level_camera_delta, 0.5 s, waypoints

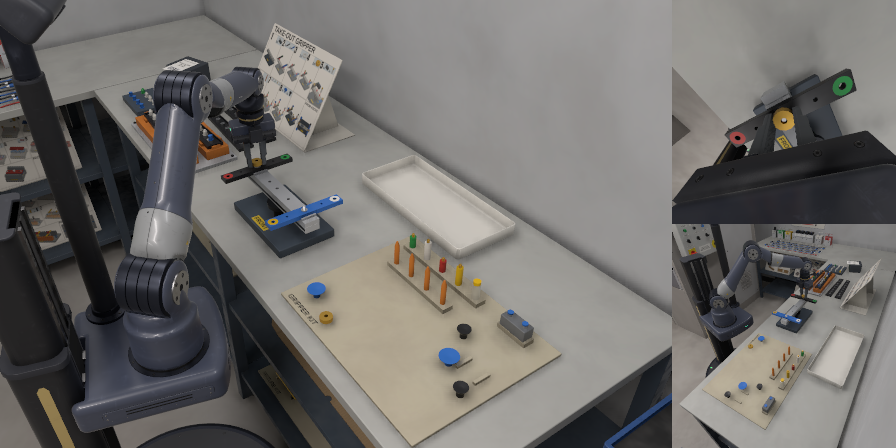R -237 843 1445, 0 100 0, 94 0 35, 27. Camera 972, -2 59 81, 100 3 0

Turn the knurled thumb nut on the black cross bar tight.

R500501500500618501473
